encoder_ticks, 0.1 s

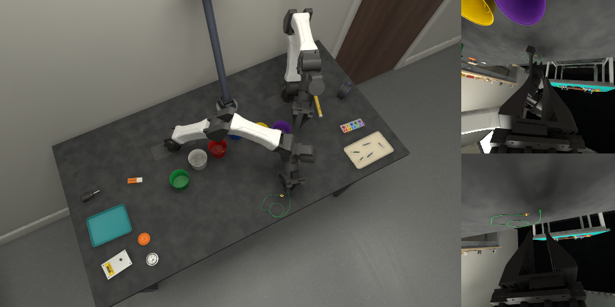R joints 49 50 57 51 131 52, 475 48 845, 69 -21 -70, 23 97 -7, 25. L joints 22 -36 128 44 77 -11, 282 181 969, 56 -45 -70, 62 78 -1, 26. Camera 704 -323 2033, -37 18 -91, 44 90 0
2606,2611,2699,2624,3538,2642,25,2295,1637,3501,2548,2929,1919,26

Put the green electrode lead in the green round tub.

2602,2629,2709,2592,3518,2660,25,2295,1637,3501,2548,2929,1919,26
